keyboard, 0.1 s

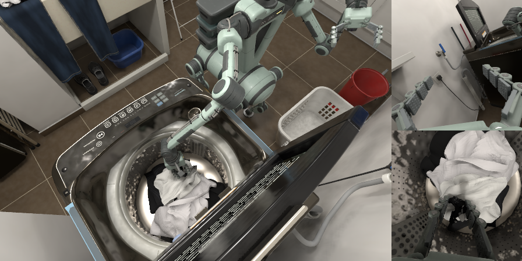R -52 1045 222, 23 95 -23, -94 16 -30, 40. L 576 567 582, -28 7 -96, -91 28 29, 116. Camera 1632, 1 92 40, 100 -1 0

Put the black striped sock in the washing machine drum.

R> z39
